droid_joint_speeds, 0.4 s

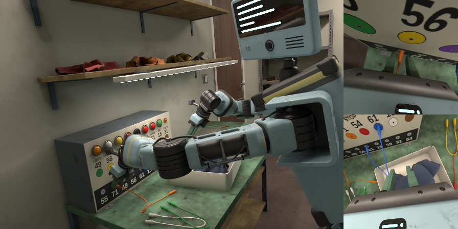R joints 100 18 -67 107 44 -103 73, 559 -48 212, 58 1 -82, -1 -100 -1, 30. L joints 106 38 -91 68 65 -53 39, 732 308 85, 56 0 -83, 0 -100 0, 27. Torso joints 419. Base. Camera -35 953 560, 56 -80 -20, -83 -55 -10

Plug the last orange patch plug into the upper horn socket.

[0.00, 0.00, 0.00, 0.00, 0.00, 0.00, 0.00, 0.73, 0.05, 0.18, 0.02, 0.35, -0.04, -0.10, 0.09, 0.76, 0.000, 0.000, 0.000, 0.000]
